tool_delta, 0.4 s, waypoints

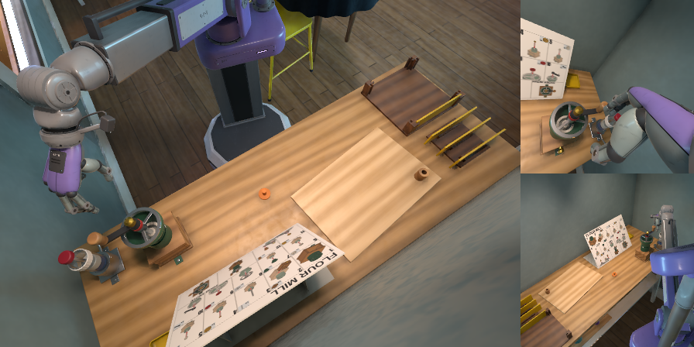R -395 516 204, 0 100 -1, -27 -1 -96, 61, tips 15 9 122, 24 85 123, 7 85 123, -8 31 76, -18 31 67. Base. Camera 843, -7 91 42, 100 8 0

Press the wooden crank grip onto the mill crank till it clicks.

R501453490501500500501t500500500i500500500m500500500r500501501l500501504 B500500500
